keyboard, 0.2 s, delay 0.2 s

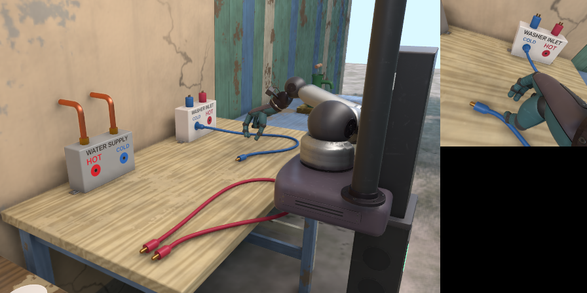R 120 440 1338, -26 94 -22, -71 -4 70, 28, tips 15 25 125, 24 68 125, 6 68 125, -10 40 66, -21 39 60. Base. Camera 521, 0 34 94, 100 0 0

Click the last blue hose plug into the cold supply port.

> a7 f12 s11
